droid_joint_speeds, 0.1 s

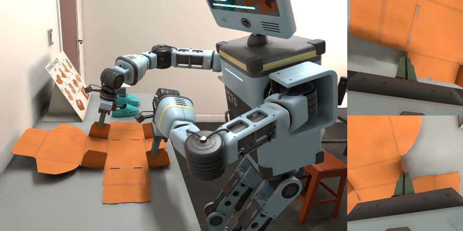R joints 107 26 -100 74 81 -70 51, 624 -170 76, 23 0 -97, -1 -100 0, 2. L joints 88 25 -80 113 64 -97 85, 421 61 75, 16 0 -99, 0 -100 1, 2. Torso joints 470. Base. Camera 545 923 594, -19 -90 -39, -98 17 8

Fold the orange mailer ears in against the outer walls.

[0.04, 0.34, -0.16, 0.93, -0.96, 0.30, 0.93, 1.00, 0.02, -0.17, 0.18, -0.73, 0.63, -0.12, -0.47, 1.00, 0.000, 0.000, 0.000, 0.00]
